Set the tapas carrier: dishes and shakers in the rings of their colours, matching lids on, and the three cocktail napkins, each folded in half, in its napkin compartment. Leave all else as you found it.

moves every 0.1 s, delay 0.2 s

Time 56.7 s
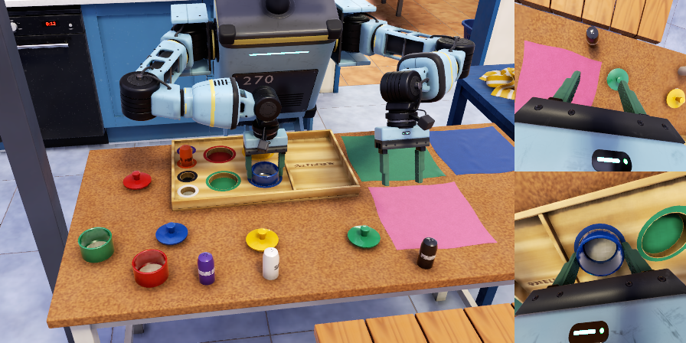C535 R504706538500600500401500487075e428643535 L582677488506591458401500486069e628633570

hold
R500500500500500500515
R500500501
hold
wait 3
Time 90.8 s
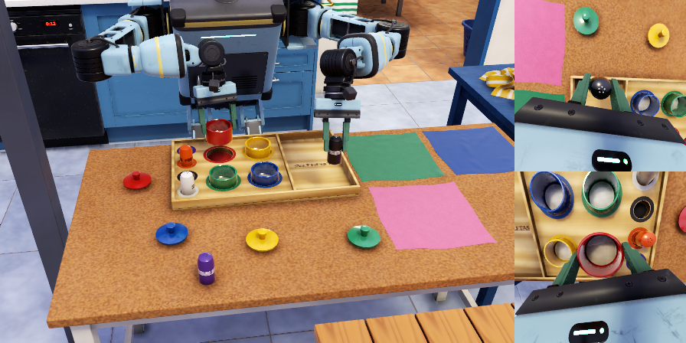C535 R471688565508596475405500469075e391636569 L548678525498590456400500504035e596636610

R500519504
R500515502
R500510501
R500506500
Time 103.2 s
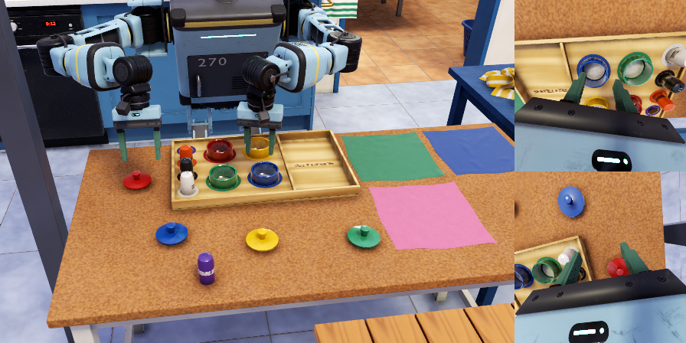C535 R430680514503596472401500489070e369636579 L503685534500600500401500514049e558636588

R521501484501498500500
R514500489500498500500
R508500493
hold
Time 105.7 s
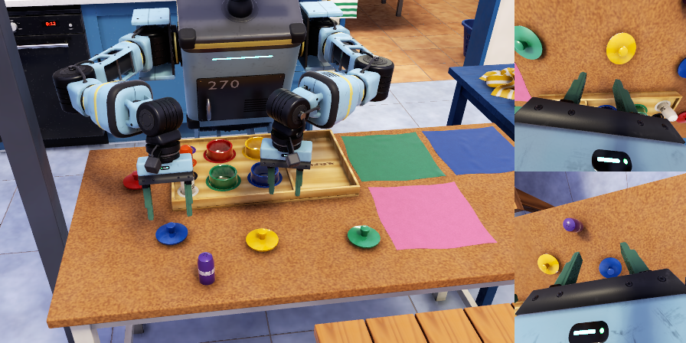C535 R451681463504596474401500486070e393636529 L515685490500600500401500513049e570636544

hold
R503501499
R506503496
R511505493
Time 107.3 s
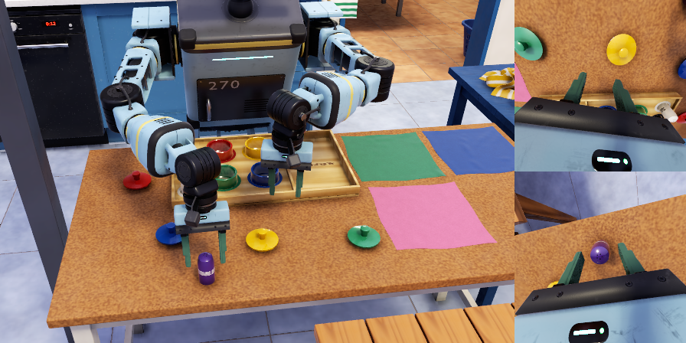C535 R469704449503597475401500487062e421647523 L515685489500600500401500513049e570636544

hold
hold
hold
R500500500500500500495
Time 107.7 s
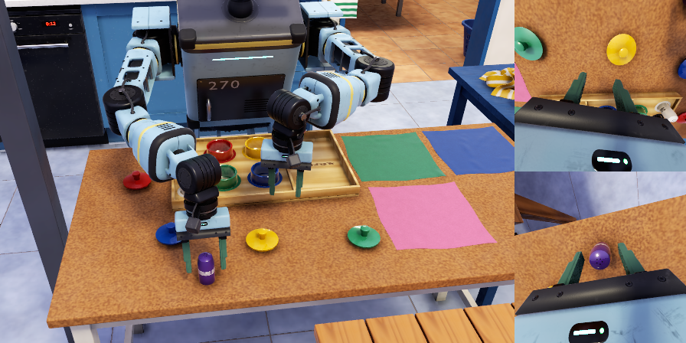C535 R469705448503597474401500487062e421647523 L515685489500600500401500513049e570636544

hold
R500500500500500500495
R500500500500500500495
hold
R500500500500500500495
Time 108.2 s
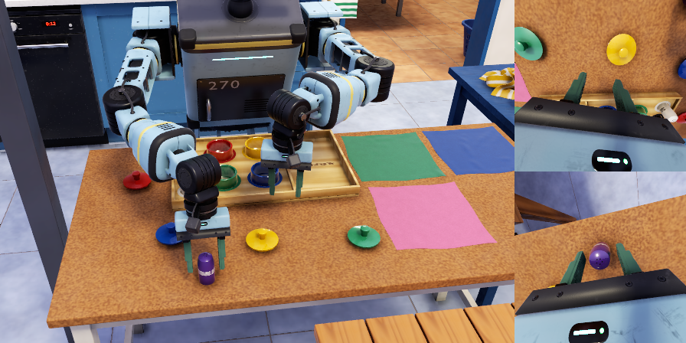C535 R469705448503597474401500487052e421647523 L515685489500600500401500513049e570636544

hold
R500500500500500500495
hold
R500500500500500500495
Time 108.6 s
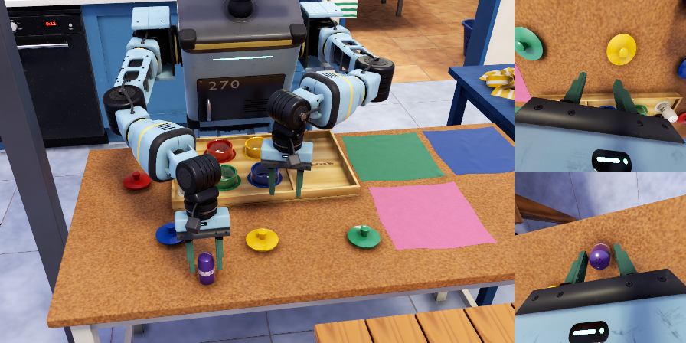C535 R469705448503597474401500487042e421647523 L515685489500600500401500513049e570636544

hold
R500500500500500500495
hold
R500500500500500500495
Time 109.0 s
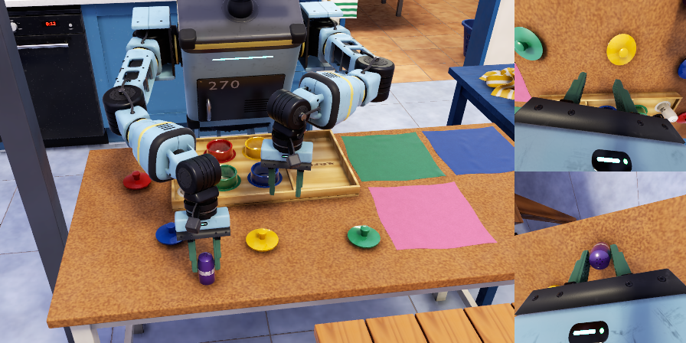C535 R469705448503597474401500487035e421647523 L515685489500600500401500513049e570636544

hold
R500500500500500500495
hold
R500500500500500500504
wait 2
R500496500
R500492500
R500485500
R499479501
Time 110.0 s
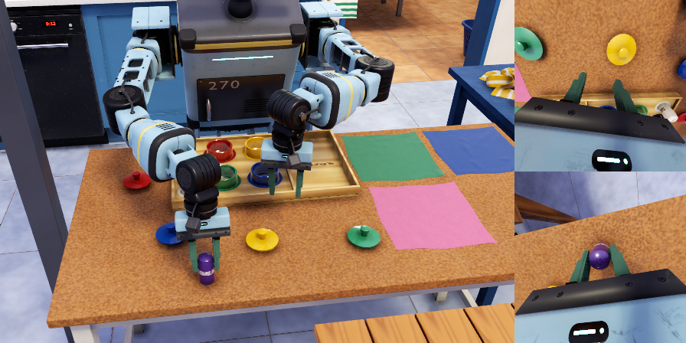C535 R469704448503597474401500487035e421646523 L515685489500600500401500513049e570636544

R498470501 L498502499
R496465502 L496504497
R491464502 L492508495
R484468503 L488511492
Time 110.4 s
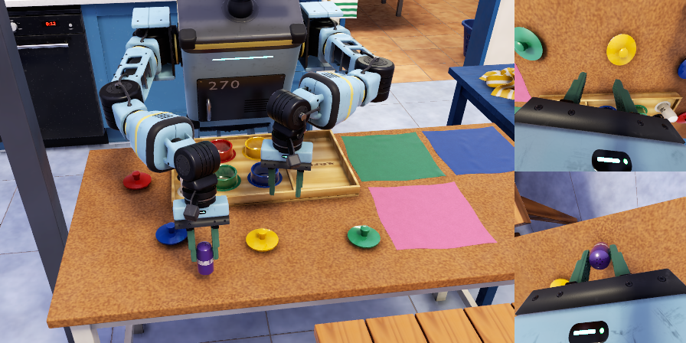C535 R469694449504597474401500487035e419640523 L514686489500600500401500513049e569636543

R475474504 L483515489
R470480505 L480519487
R472487504 L481523488
R477492503 L484525489
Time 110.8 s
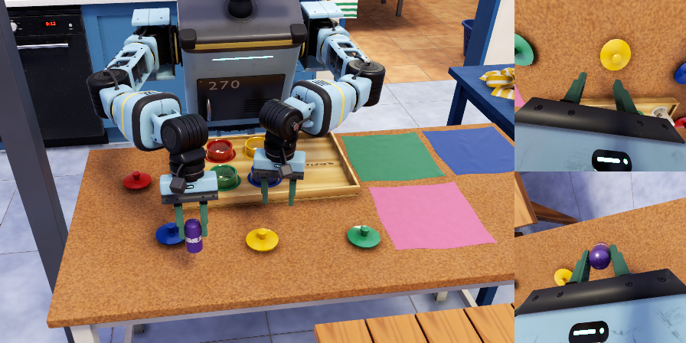C535 R460681450504597474401500487035e409635524 L509691485500600500401500513049e560640541

R485495502 L489528491
R491497501 L493530495500499500497
L496526498
L499520499
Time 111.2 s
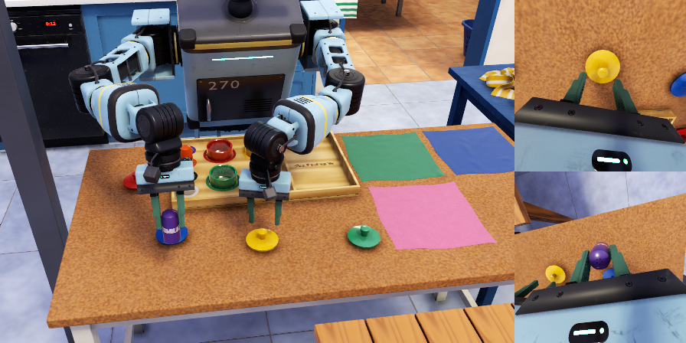C535 R452677452504597474401500487035e403634525 L502703481500600500401500513049e550646541

L500513499
L500508500
hold
hold
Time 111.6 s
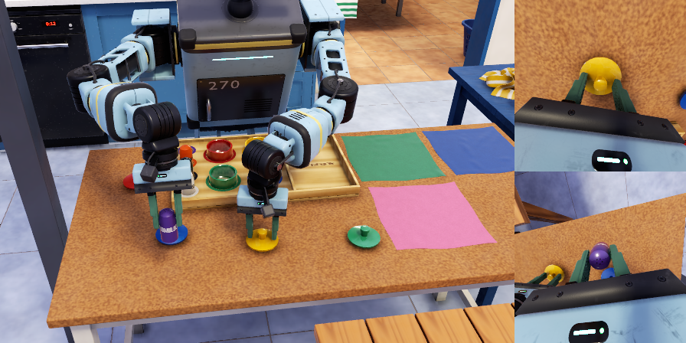C535 R451677452504597475401500487035e403634525 L502711481500600500401500512046e549650541

hold
L500501500500500500493
hold
hold
L500501500500500500493
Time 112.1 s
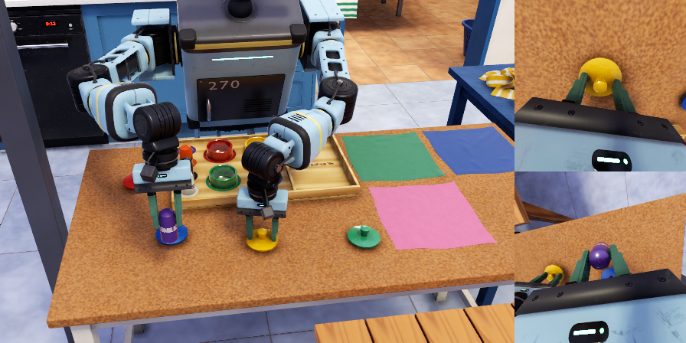C535 R451677452504597474401500487035e403634525 L502711481500600500401500512039e549650541

hold
L500501500500500500493
R499499500
L500501500500500500493
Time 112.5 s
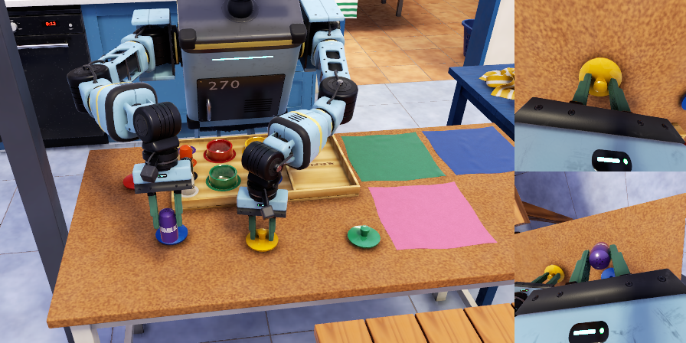C535 R451677452504597475401500487035e403634525 L502711481500600500401500512025e549650541

hold
L500501500500500500493
hold
hold
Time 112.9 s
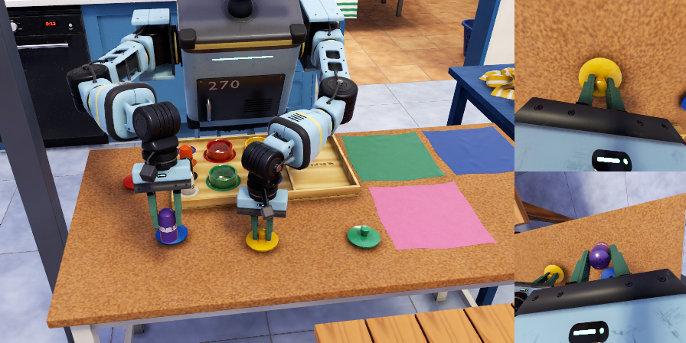C535 R451677452504597474401500487035e402634525 L502711480500600500401500512021e549650541

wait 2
L500498500
L500493500e501493499
L500485500
L500477501
L502469502
L505464503
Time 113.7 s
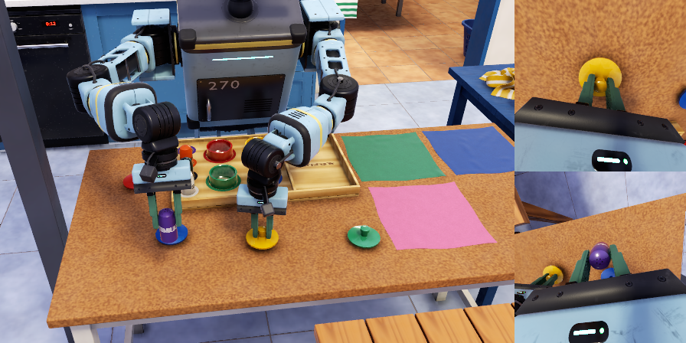C535 R451677452504597475401500487035e402634525 L502707481500600500401500512021e550646541

L511466507
L518470512e529484503
L525478517e538487506
L530485520
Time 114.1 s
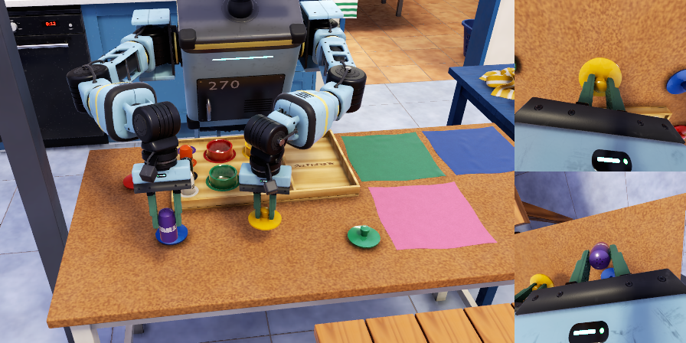C535 R451677452504597475401500487035e402634525 L505692483500600500401500512021e558639541

L532490520
L532492520
R500500500 L532493521
L531493521
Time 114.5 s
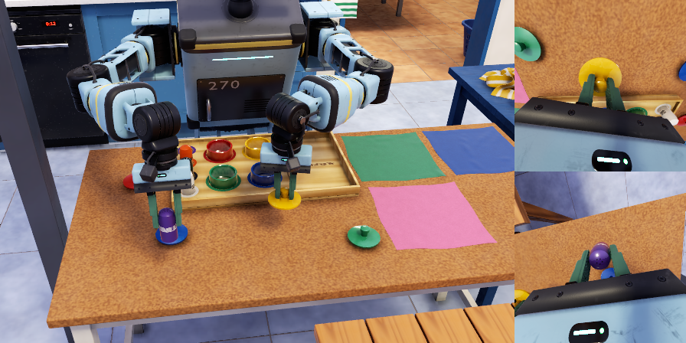C535 R451677452504597475401500487035e402634525 L518686491500600500401500512021e576637545

L526494518e530496515
L521495514
L514497509
L508498505
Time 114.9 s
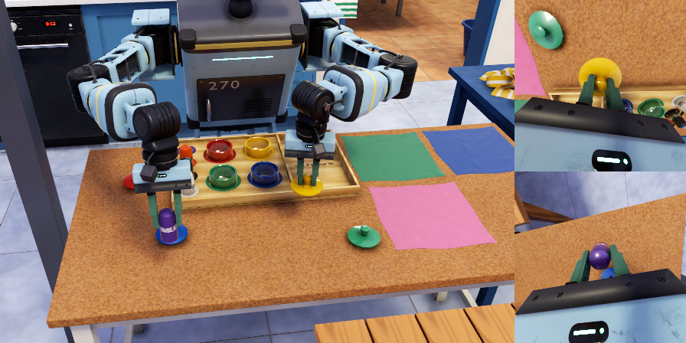C535 R451677452504597474401500487035e402634525 L532683500500600500401500512021e589636551

L503499502
hold
hold
B496500500
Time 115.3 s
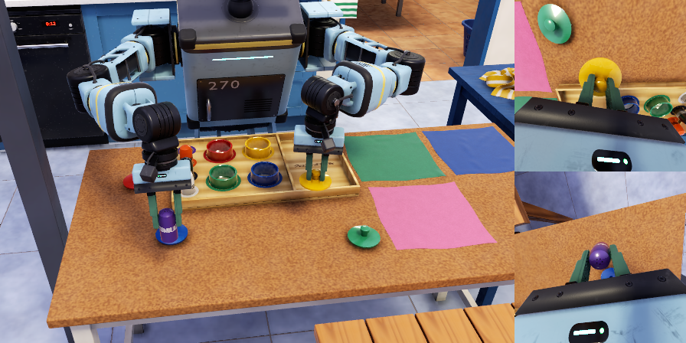C535 R451677452504597475401500487035e402634525 L534683501500600500401500512021e591636553

B487499500
B475499500
R499497503499500500500 B462499500
B451498500
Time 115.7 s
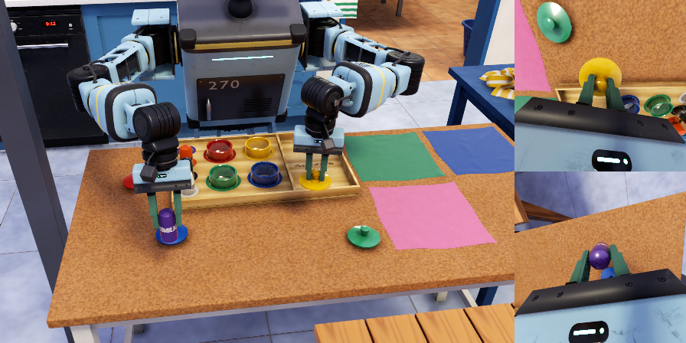C535 R450678454504597475401500487035e402634531 L533683504500600501401500512021e590636558

B443497500
B440497500
B439498499
B441498499
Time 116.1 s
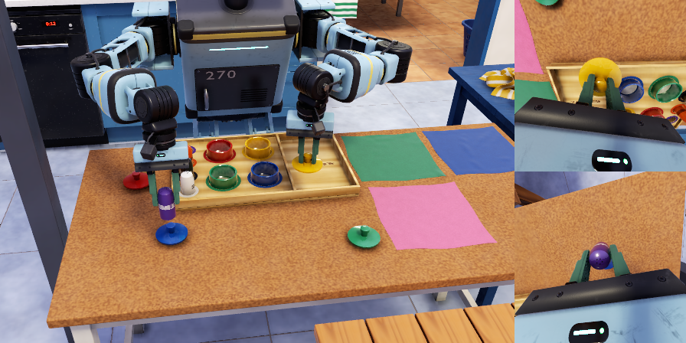C535 R446677477503597474401500487035e397634554 L529683527500600500401500512021e586636581

B446498500
B455498500
R500501499 B465498500
B477499500
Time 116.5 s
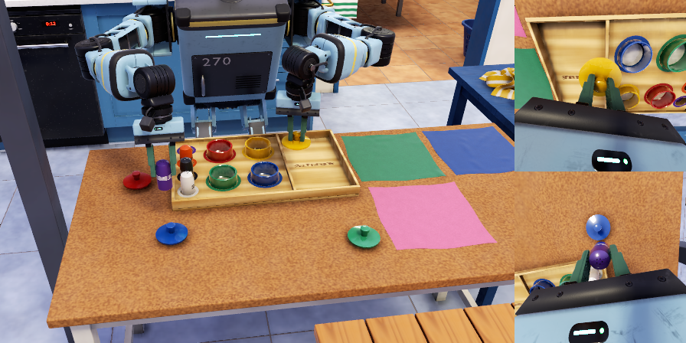C535 R441677505504596474401500487035e392634578 L524682554500600500401500512021e581636605

B491500500
hold
hold
hold
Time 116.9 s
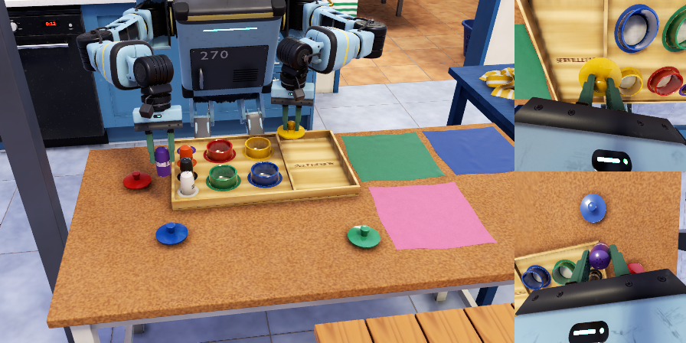C535 R440677511504596474401500487035e391634584 L523682560500600500401500512021e580636611

hold
hold
hold
hold
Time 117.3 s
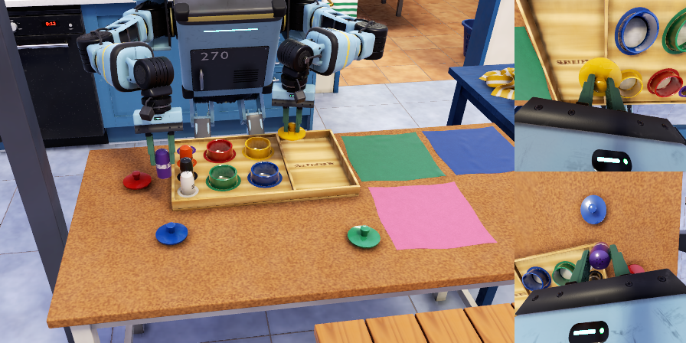C535 R440677510503597474401500487035e391634584 L523682559500600500401500512021e580636610

hold
hold
R500500504
R501500508
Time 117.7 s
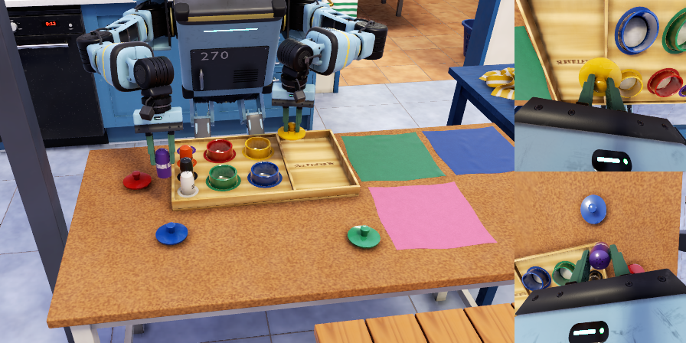C535 R440677510503597474401500487035e391634584 L523683559500600500401500512021e580636610

R501500515500499500500
R502500523
R501500532500499500500
R502500538
